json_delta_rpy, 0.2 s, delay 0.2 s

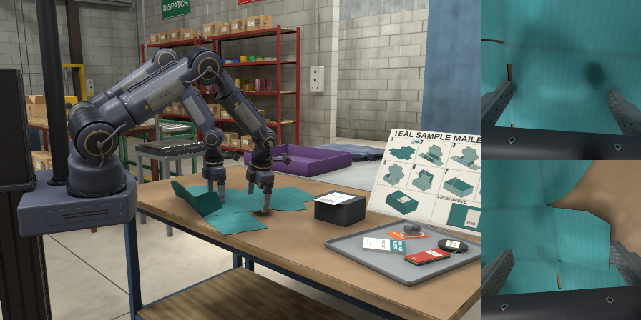R 566 -98 45, 0 27 -96, 1 -96 -27, 110. L 482 94 15, 0 0 -100, 2 -100 0, 109. Base. Camera 22 -1326 443, 36 91 -19, 93 -37 -2

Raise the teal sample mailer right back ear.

{"right": {"position": {"x": -0.5, "y": 14.5, "z": 9.2}, "rotation": {"roll": -0.7, "pitch": -0.2, "yaw": -0.1}, "grip": 0.79}, "left": {"position": {"x": -0.1, "y": 0.4, "z": 0.0}}}
